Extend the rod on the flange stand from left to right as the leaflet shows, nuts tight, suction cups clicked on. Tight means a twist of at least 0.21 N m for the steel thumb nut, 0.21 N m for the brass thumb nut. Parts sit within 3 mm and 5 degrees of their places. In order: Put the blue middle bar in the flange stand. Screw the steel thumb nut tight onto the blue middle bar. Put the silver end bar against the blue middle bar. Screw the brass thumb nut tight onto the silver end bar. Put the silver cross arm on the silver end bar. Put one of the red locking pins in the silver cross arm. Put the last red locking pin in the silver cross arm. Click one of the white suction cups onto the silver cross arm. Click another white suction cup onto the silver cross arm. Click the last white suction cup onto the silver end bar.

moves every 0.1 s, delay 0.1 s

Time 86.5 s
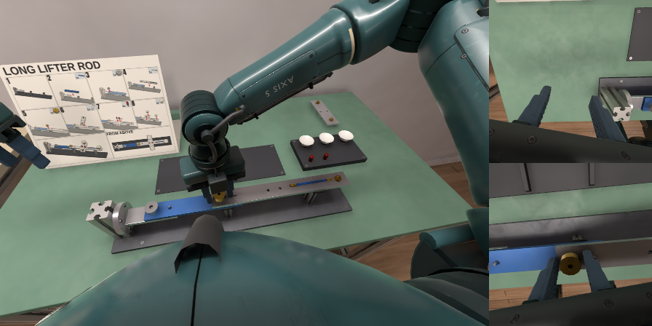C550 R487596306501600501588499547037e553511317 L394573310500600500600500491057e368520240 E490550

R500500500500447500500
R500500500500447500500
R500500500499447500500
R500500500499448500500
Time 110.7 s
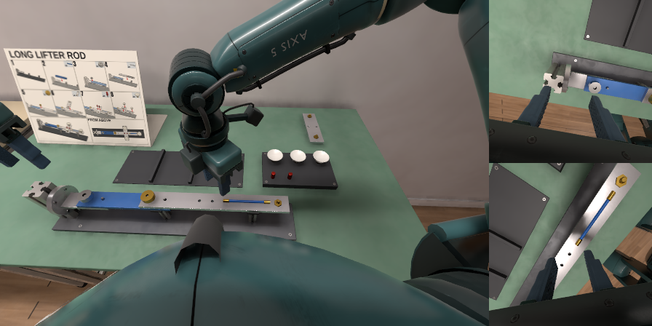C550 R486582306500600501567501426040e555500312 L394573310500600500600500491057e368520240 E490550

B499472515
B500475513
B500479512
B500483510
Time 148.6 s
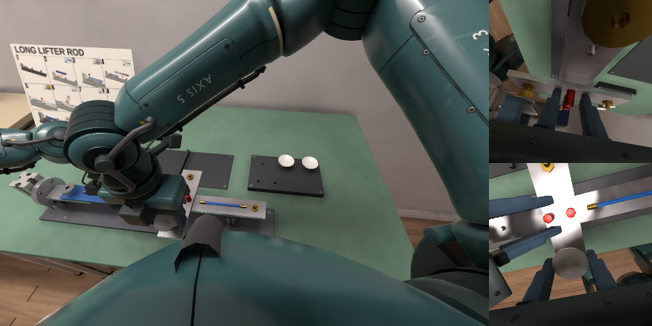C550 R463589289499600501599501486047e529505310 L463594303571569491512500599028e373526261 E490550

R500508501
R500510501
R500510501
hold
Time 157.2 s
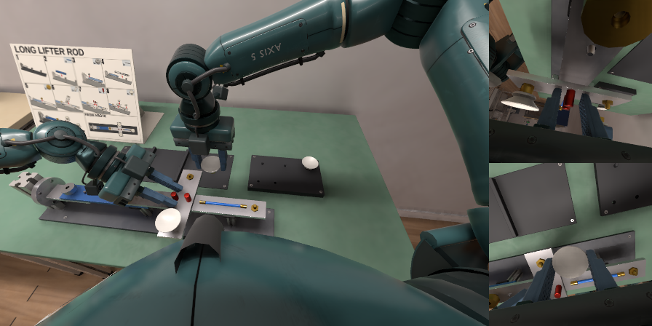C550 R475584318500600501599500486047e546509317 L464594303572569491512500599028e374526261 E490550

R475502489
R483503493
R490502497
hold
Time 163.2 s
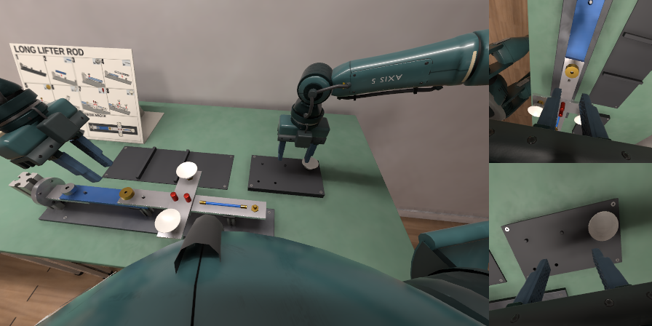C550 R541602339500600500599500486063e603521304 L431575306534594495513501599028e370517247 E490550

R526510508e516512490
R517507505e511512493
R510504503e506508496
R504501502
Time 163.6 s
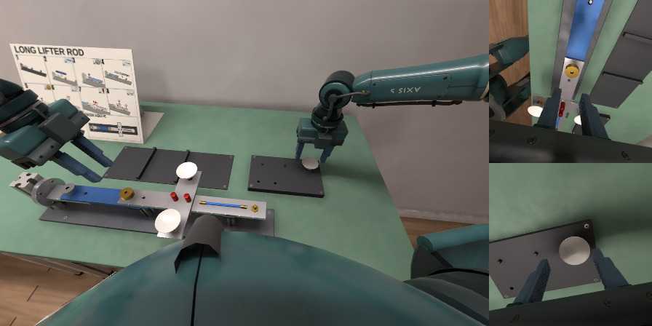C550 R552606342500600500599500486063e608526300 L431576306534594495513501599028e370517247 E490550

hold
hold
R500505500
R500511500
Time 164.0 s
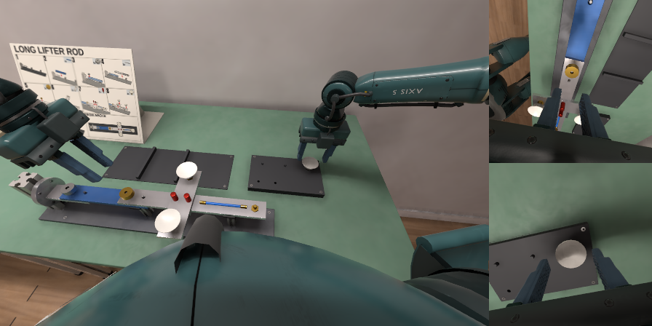C550 R552606342500600500599500486063e608526300 L431576306534594495513501599028e370517247 E490550

R500513500
R500512500501501500500
R500509500
R500507499
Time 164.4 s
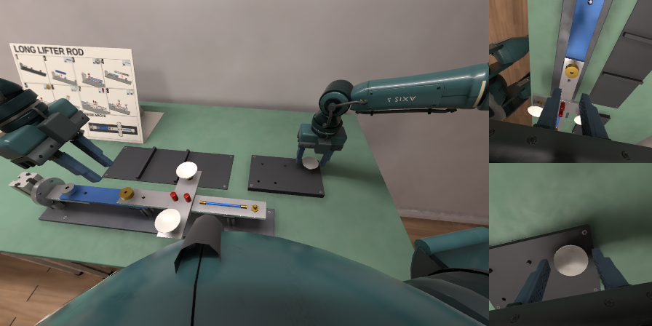C550 R552612342500600501599500485063e607528301 L431576306534594495513501599028e370517247 E490550

R500504500
hold
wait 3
R500500500500500500460
R500500500500500500460
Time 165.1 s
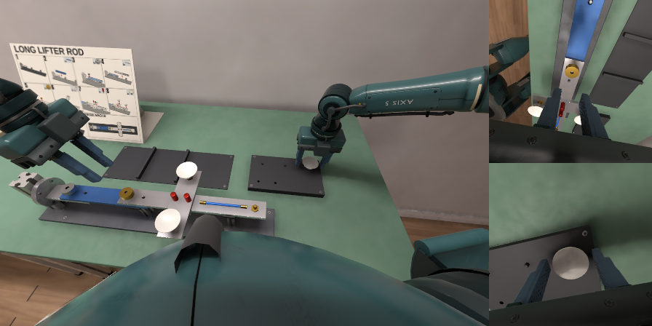C550 R552612342500600501599500485063e607528301 L431576306534594495513501599028e370517247 E490550

R500500500500500500460
R500500500500500500460
R500500500500500500490
R500500500500500500490
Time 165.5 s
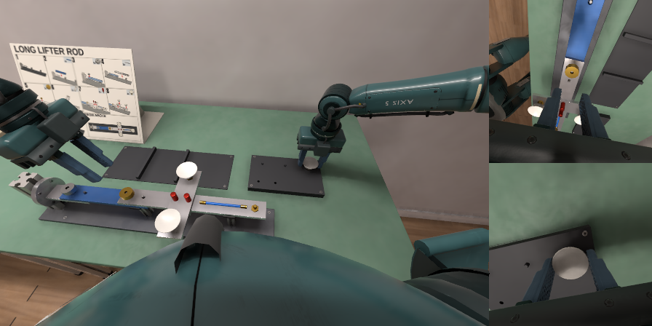C550 R552612342500600501599500485047e607528301 L431576306534594495513501599028e370517247 E490550

R500499500500500500490
R500495500
R499489499
R497483496
R493480492
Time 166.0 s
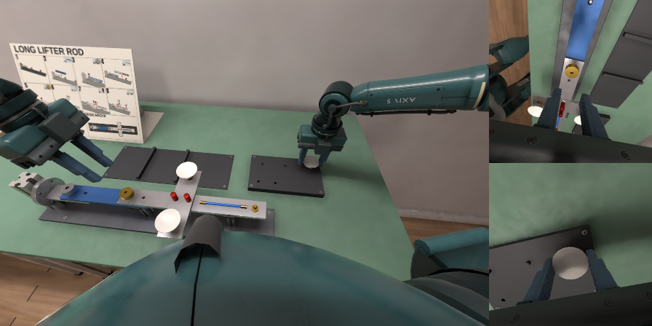C550 R551608342500600501599500485047e608527300 L431576306534594495513501599028e370517247 E490550

R483479481
R472481470
R467481464e490486506
R466482462e485485509
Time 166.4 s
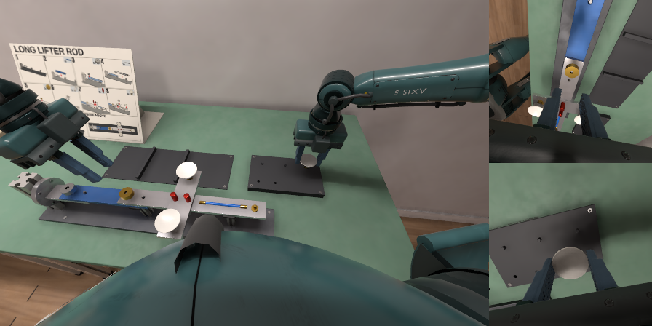C550 R541599331500600502599500485047e606522301 L431576306534594495513501599028e370517247 E490550

R466482461e483485510
R465482461e478485512
R465481462e474484513
R465481462e470482513
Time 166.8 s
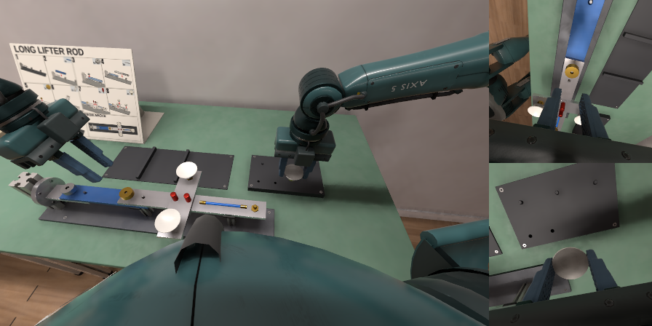C550 R527592316500600502599500485047e596515306 L431575306534594495513501599028e370517247 E490550

R466482462e466483513
R467485463499499501500e463483511
R471494468
R476503474
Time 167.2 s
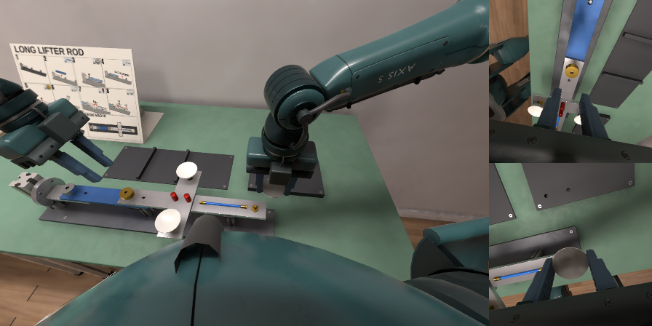C550 R513586301500600502599500486047e581508312 L431576306534594495513501599028e370517247 E490550

R483506482
R489504489
R495502494 L500500500
hold
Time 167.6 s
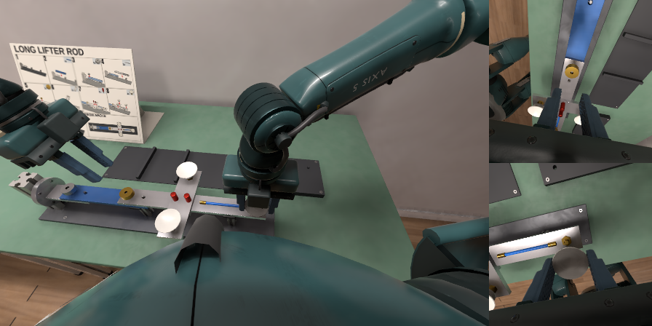C550 R506587293500600501599501486047e573508314 L431576306534594495513501599028e370517247 E490550

hold
hold
R500500502
R500500504
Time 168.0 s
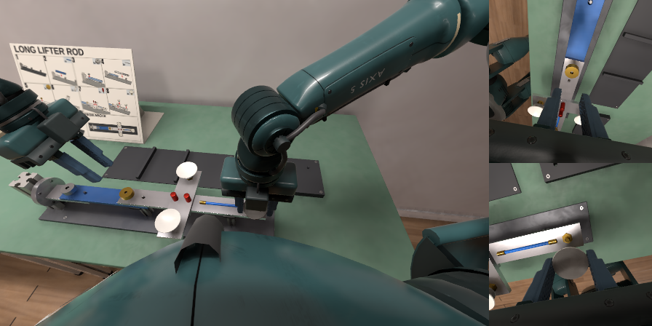C550 R506588294499600501599501486047e573508314 L431576306534594495513501599028e370517247 E490550

R501500506
R501501506
R500501505
R500500505
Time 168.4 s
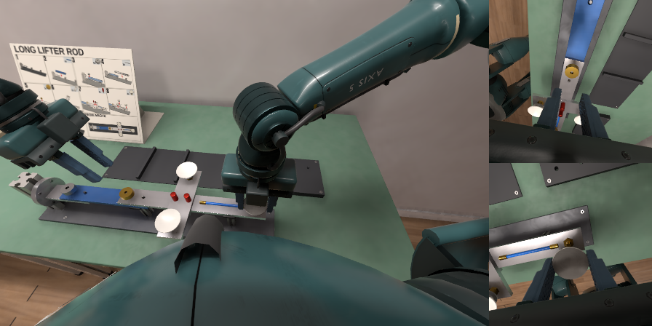C550 R506588296499600501599501486047e574509314 L431576306534594495513501599028e370517247 E490550

R500500506
R500500506
R500501505
R500502504
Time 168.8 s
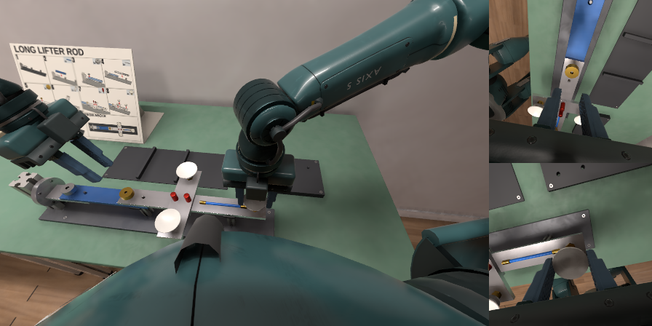C550 R506588298499600501599501486047e575509314 L431576306534594495513501599028e370517247 E490550

R500503503
R500505501
R500506500
R500505500
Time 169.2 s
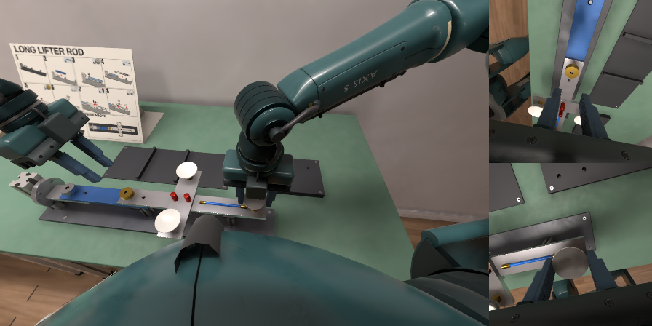C550 R506590299500600501599500486047e575511315 L431576306534594495513501599028e370517247 E490550

R499505500
R499506500
R499507500
R499508501
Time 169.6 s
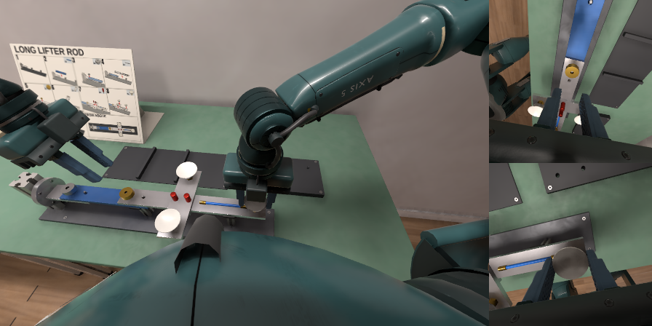C550 R506591299500600501599500486047e574511315 L431576306534594495513501599028e370517247 E490550

R499508501
hold
R499504501
R499502501
R499500501
R499499501
R499498501
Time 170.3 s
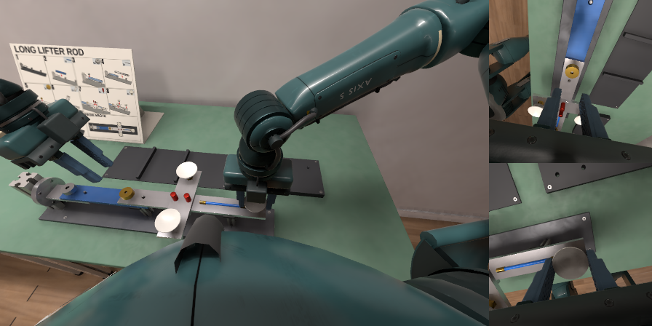C550 R506592299500600501599500486047e575512315 L431576306534594495513501599028e370517247 E490550

hold
hold
R500500500500500500500
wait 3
R500500500500500500516
hold
hold
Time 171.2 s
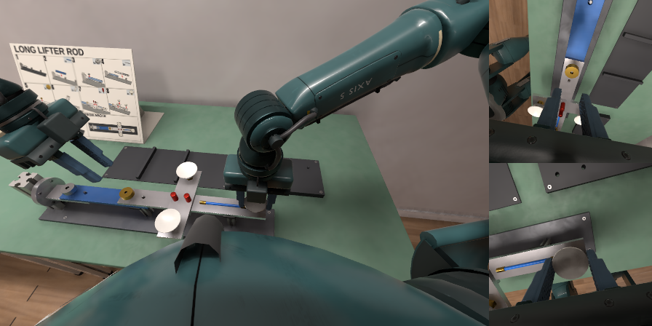C550 R506592299500600501599500486056e575512315 L431576306534594495513501599028e370517247 E490550

hold
R500498500
R499492500
R499486500
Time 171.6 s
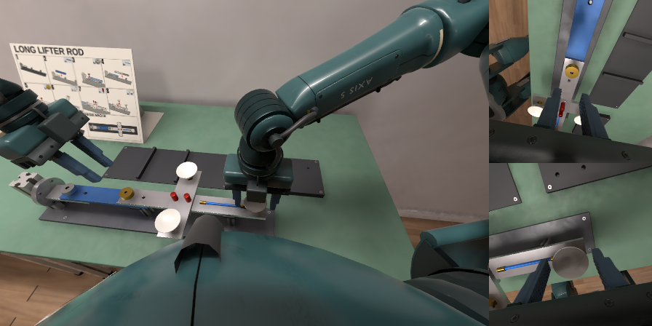C550 R506590299500600501599500486063e575511315 L431576306534594495513501599028e370517247 E490550

R500481501
R500477501
R500473500
R501473500
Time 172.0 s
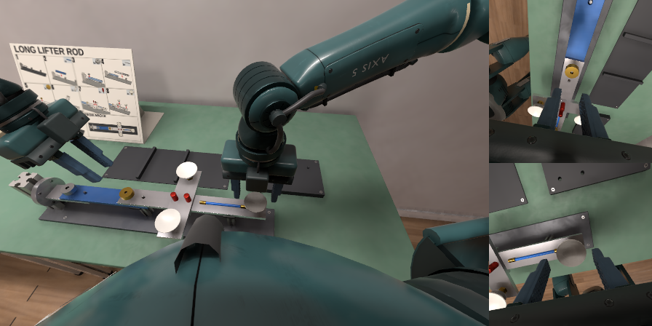C550 R506581299500600501599500486063e577507312 L431576306534594495513501599028e370517247 E490550

R501480500
R500488500
hold
R500499500
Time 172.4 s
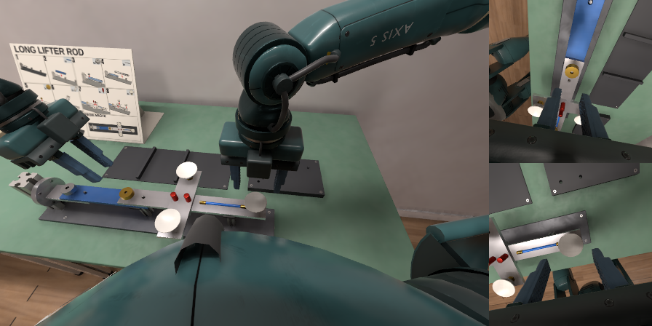C550 R506574299500600501599500486063e579504311 L431576306534594495513501599028e370517247 E490550

hold
hold
hold
hold
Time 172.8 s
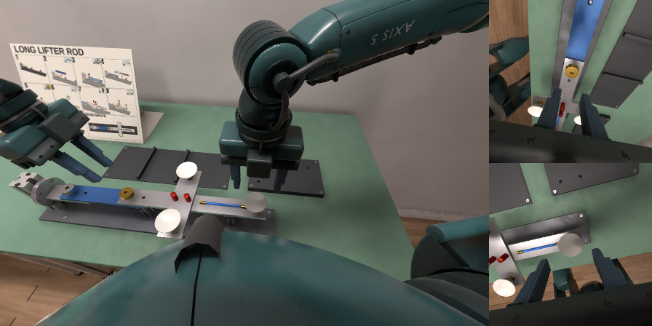C550 R506574299500600501599500486063e579504311 L431576306534594495513501599028e370517247 E490550

hold
hold
hold
hold
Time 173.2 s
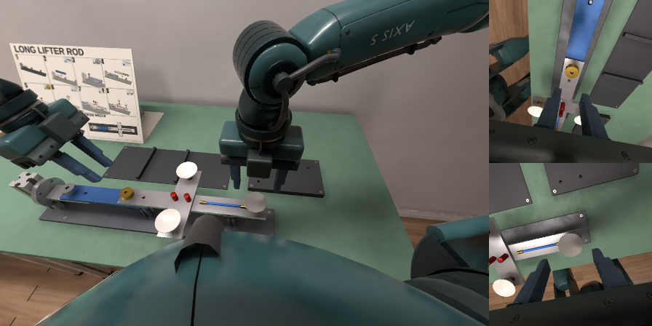C550 R506574299500600501599500486063e579504311 L431576306534594495513501599028e370517247 E490550

done
